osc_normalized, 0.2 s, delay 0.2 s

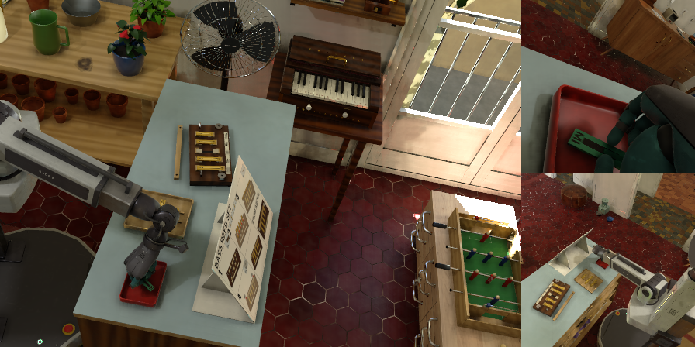R 497 -298 20, 0 0 -100, -66 -75 0, 0, tips 18 33 105, 19 59 103, 7 33 72, -8 29 66, -17 31 59. Base. Camera 588 -1172 1584, 14 64 -75, 99 -5 14

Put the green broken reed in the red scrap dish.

[-0.001, 0.001, -0.003, 0.000, 0.000, 0.000, 0.99, 0.000, 0.000, 0.000, 0.000, 0.000, 0.000, 0.000, 0.000, 0.000, 0.000, 0.000, 0.000, 0.000, 0.000, 0.000, 0.000, 0.000, 0.000]
